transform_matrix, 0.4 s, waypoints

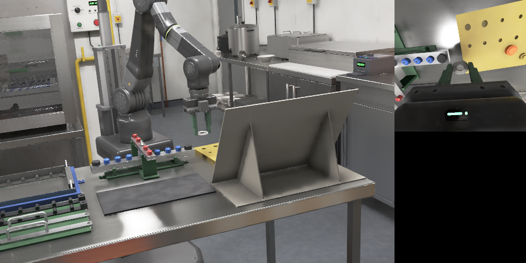R 506 79 109, 0 0 -100, 19 98 0, 38. Base. Camera 1858 -686 524, -85 47 -26, 50 86 -8
matrix: -0.982 0.186 0.004 0.506 0.186 0.982 0.004 0.079 -0.003 0.005 -1.000 0.109; gripper: 0.038
base: 0.000 0.000 0.000

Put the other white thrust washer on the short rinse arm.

matrix: -0.982 0.187 0.002 0.482 0.187 0.982 -0.002 -0.017 -0.002 -0.002 -1.000 0.124; gripper: 0.028
